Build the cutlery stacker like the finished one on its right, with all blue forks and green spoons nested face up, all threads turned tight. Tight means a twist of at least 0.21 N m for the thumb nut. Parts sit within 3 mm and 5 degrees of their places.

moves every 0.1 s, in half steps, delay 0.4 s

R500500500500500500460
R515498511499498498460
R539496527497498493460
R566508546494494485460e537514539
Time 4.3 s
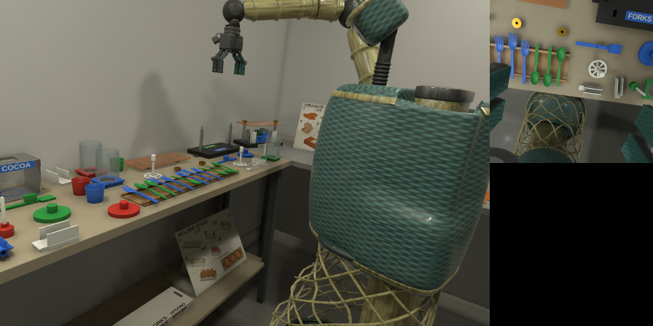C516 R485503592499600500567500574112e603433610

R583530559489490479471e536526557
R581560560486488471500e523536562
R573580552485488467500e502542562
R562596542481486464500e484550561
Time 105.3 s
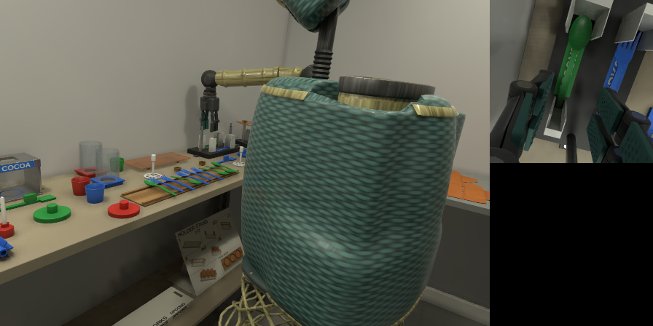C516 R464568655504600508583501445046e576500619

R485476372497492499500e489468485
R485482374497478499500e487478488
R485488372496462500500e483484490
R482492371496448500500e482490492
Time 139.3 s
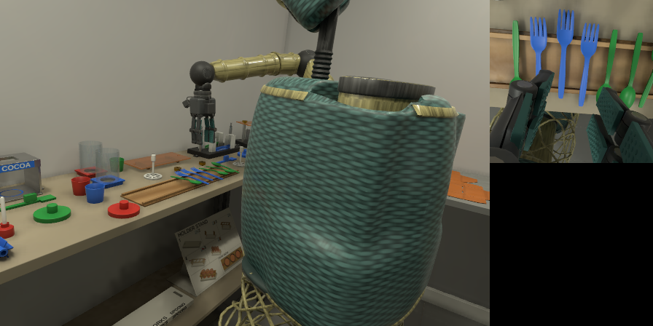C516 R468564546509600496567497574046e565487612

R497548471e466520497
R500522489
R500506496
hold
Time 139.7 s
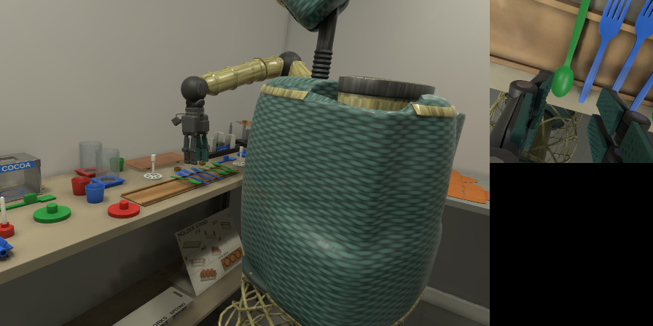C516 R466578525510599495554499584046e546490609

hold
R479508513500500500474
R461518527e486520502
R451530533e480530504
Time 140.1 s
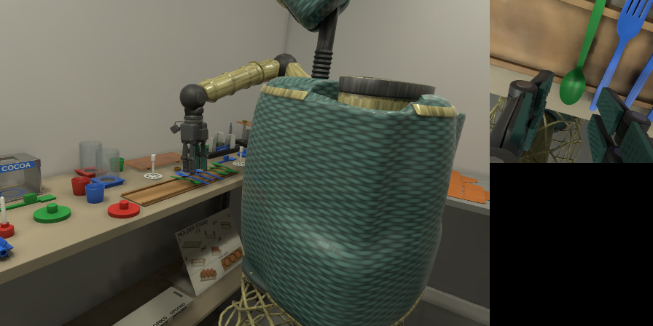C516 R466582523509599494554500584046e541493608

R450538531e478530505
R467540520500502500500e479526502
R484538509
R496526502
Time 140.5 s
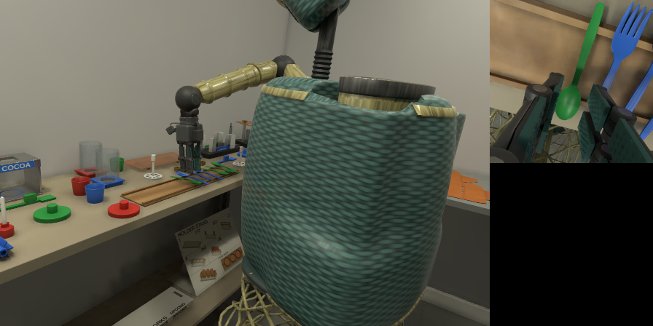C516 R460585526510599494554500584022e540495608

R500510500
hold
hold
hold
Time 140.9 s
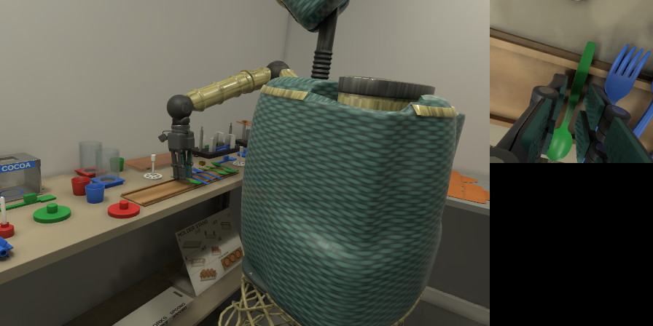C516 R454593530510599494555500583020e535501609

hold
R501498502
hold
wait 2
R499500498500500500486
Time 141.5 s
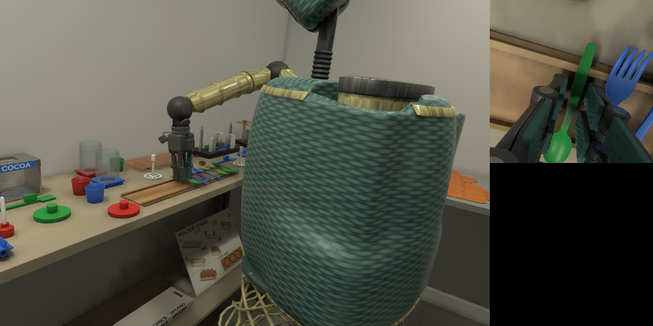C516 R454594530510599494555500584020e535501609

hold
hold
hold
hold
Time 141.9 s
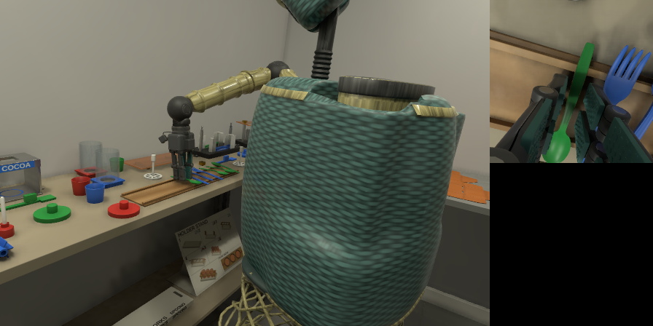C516 R454594530510599494555500584020e535501609

hold
R500500500500500500504
hold
R502484504
R502456510e520482502
R501428530498494501500e540476508
R504414557499484503500e560478514
R505410580497474503500e573484520
